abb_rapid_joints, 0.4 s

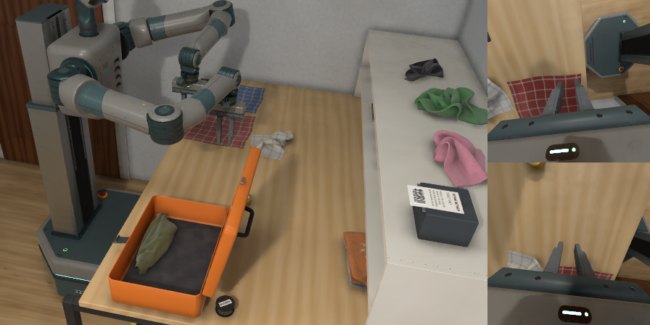R joints 91 27 -86 101 -87 95 -16, 592 -88 103, -2 0 -100, -100 0 2, 29. L joints 105 23 -100 129 98 -78 14, 421 47 100, 0 0 -100, -100 0 0, 28. Torso joints 589. Base. Camera 868 -1579 1068, -11 81 -57, 98 17 6
T_ROB_R: MoveAbsJ [91.4,26.5,-85.7,100.5,-87.3,94.7,-15.7], vmax, fine, tool0;
T_ROB_R: g_MoveTo 28.7;
T_ROB_L: MoveAbsJ [105.4,22.8,-100.4,128.9,98.3,-77.7,13.7], vmax, fine, tool0;
T_ROB_L: g_MoveTo 28.1;
Set_torso [589.0];
Set_base [0.0,0.0,0.0];

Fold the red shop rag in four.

T_ROB_R: MoveAbsJ [90.0,17.7,-87.8,91.8,-89.9,91.7,-15.3], vmax, fine, tool0;
T_ROB_L: MoveAbsJ [103.9,23.1,-103.1,131.9,94.5,-75.9,16.5], vmax, fine, tool0;
Set_base [0.1,0.0,0.0];
